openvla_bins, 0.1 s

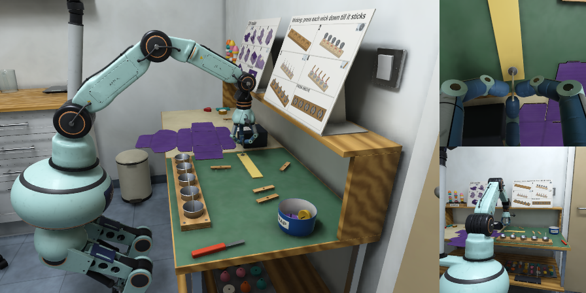R 96 -15 1209, 1 93 38, -90 -15 40, 11, tips 0 -14 133, 11 6 133, -12 7 133. Base. Camera 503, -1 -93 -38

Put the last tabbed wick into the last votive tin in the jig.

128 128 128 128 128 128 7 128 128 128 127 128 127 128 128 128 128 128 128
